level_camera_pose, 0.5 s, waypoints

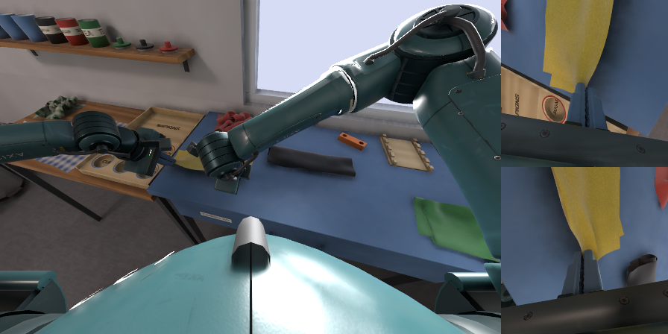R -38 373 297, 6 87 50, 22 -50 84, 2. L -244 373 347, 19 87 46, -22 49 -84, 2. Base. Head 0 49. Camera 1207, 0 75 66, 100 0 0
R491593324506587550522450584002 L439593337519587546478549416002 B500500500 E500500

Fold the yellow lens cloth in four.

R489597318507584553521447582005 L437597330520585549478553418000
